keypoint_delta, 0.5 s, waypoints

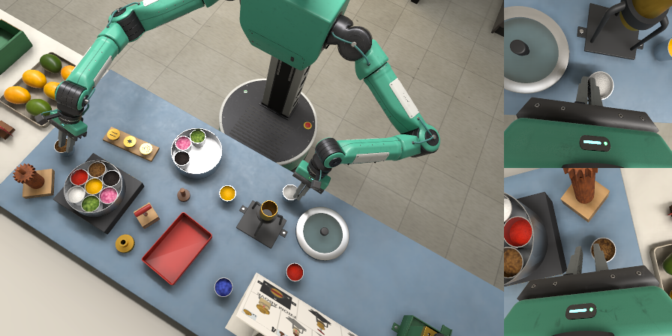R -535 1116 520, -34 85 -41, -83 -6 56, 22. L 256 1129 371, -30 87 -38, -84 -6 53, 3. Base. Camera 1194, 8 92 38, 100 -9 0

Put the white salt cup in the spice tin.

R500500500 L434440536496501510485500511 B500500500
